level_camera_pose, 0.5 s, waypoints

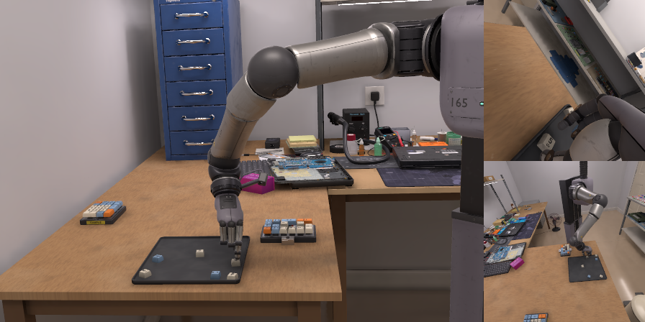R -32 428 1111, 1 100 0, 6 0 -100, 18, tips 12 18 105, 13 61 106, 5 36 62, -8 34 55. Base. Camera 464, -1 21 98, 100 5 0
R492607528501600500506500400018t500500500i500500500m500500500r500500500 B500500500

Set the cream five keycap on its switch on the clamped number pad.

R491608527500600500507500400016t500503500i499497500
